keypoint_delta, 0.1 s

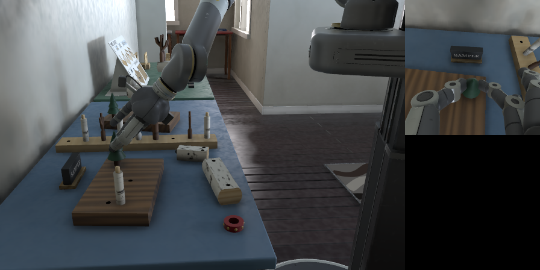R -223 337 832, -68 73 0, -4 -4 100, 17, tips 0 -22 175, 30 95 176, 0 19 178, -30 94 176. Camera 438, 0 36 93, 100 0 0

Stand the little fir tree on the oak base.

R500500500500500496500500505t500498500i500500500m500502500r500500500
